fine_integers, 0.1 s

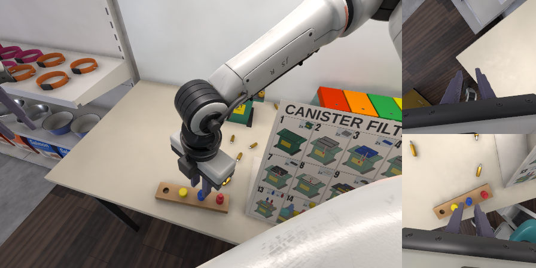R 315 -103 97, 1 0 -100, -92 -39 0, 28. L 587 273 198, 0 0 -100, 36 -93 0, 34. Base. Head -23 49. Camera 142 -30 511, 61 -26 -75, -39 -92 0
31487,-10294,9670,-26144,17387,-82,2794,58748,27271,19826,30884,5735,-7,3423,0,0,0,-3985,8488

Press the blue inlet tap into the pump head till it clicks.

31580,-10333,8170,-26128,17411,-72,2794,58744,27285,19826,30883,5737,-8,3423,-6,-5,3,-3982,8488
